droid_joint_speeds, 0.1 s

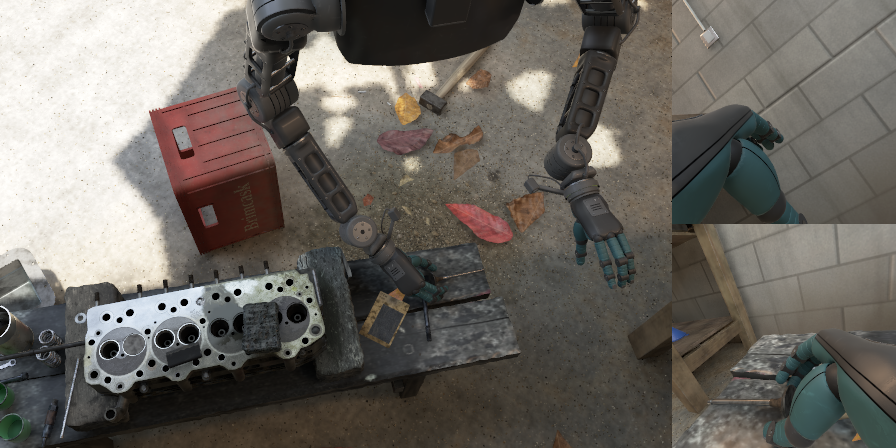R joints -19 10 -28 80 99 -15 -49, 310 14 21, 1 75 -66, 99 6 8, 44, tips 15 17 124, 24 76 125, 6 76 125, -10 40 66. L joints -28 37 -19 125 -62 -38 87, 449 252 278, 70 5 -71, -71 -5 -70, 96, tips 15 12 123, 21 -106 124, 4 -106 125, -13 -107 122. Torso joints 115. Base. Camera 838 -327 1432, -45 9 -89, 20 98 0

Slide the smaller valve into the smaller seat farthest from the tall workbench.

[0.00, -0.10, 0.04, -0.09, 0.06, -0.04, -0.15, 0.54, 0.000, 0.000, 0.000, 0.000, 0.000, 0.000, 0.000, 0.000, 0.000, 0.000, 0.000, 0.000, -0.04, 0.03, 0.04, 0.01, 0.00, 0.01, 0.02, 0.00, 0.000, 0.000, 0.000, 0.000, 0.000, 0.000, 0.000, 0.000, 0.000, 0.000, 0.000, 0.000, 0.000, 0.000, 0.000, 0.00]
